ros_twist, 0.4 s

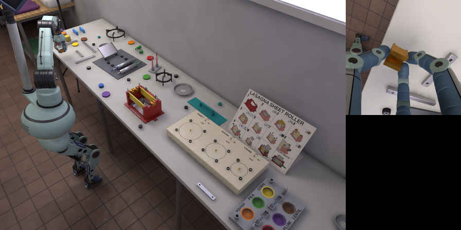R 344 549 72, 1 0 -100, 99 -15 1, 21, tips 0 -31 150, 10 6 147, -10 6 147. Base. Camera -454 -1532 1250, 52 51 -69, 70 -71 0

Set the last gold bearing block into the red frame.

twist: {linear: {x: 0.003, y: -0.048, z: 0.231}, angular: {x: 0.00, y: 0.00, z: -0.30}}
gripper: {position: 0.006}
thumb: {thumb_x: 0.000, thumb_y: 0.000, thumb_z: 0.000}
index: {index_x: 0.000, index_y: 0.000, index_z: 0.000}
middle: {middle_x: 0.000, middle_y: 0.000, middle_z: 0.000}
cmd_vel: {linear: {x: 0.000, y: 0.000}, angular: {z: 0.000}}
